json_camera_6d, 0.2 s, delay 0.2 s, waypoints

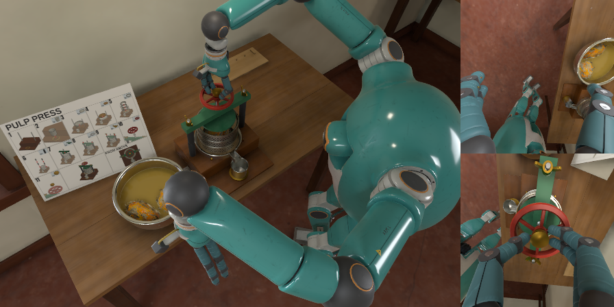R -41 -192 1059, -1 57 82, -74 -56 38, 29, tips 0 -20 145, 12 25 147, -12 27 147. L -73 193 727, -2 56 83, -61 -66 43, 126, tips 0 88 137, 12 -87 139, -12 -87 139. Base. Camera 1104, 2 -56 -83
{"right": {"position": [-0.041, -0.192, 1.059], "rotation": [-0.674, 0.603, -0.426, -0.739, -0.560, 0.376], "gripper": 0.029, "thumb": [0.000, -0.020, 0.145], "index": [0.012, 0.025, 0.147], "middle": [-0.012, 0.027, 0.147]}, "left": {"position": [-0.073, 0.193, 0.727], "rotation": [-0.793, 0.495, -0.354, -0.608, -0.664, 0.435], "gripper": 0.126, "thumb": [0.000, 0.088, 0.137], "index": [0.012, -0.087, 0.139], "middle": [-0.012, -0.087, 0.139]}, "base": [0.000, 0.000, 0.000]}

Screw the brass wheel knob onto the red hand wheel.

{"right": {"position": [-0.041, -0.193, 1.061], "rotation": [-0.231, 0.796, -0.559, -0.973, -0.199, 0.119], "gripper": 0.032, "thumb": [0.000, -0.025, 0.145], "index": [0.012, 0.024, 0.147], "middle": [-0.012, 0.024, 0.147]}, "left": {"position": [-0.073, 0.193, 0.726], "rotation": [-0.794, 0.491, -0.358, -0.608, -0.660, 0.442], "gripper": 0.126, "thumb": [0.000, 0.087, 0.138], "index": [0.012, -0.086, 0.139], "middle": [-0.012, -0.086, 0.138]}, "base": [0.000, 0.000, 0.000]}
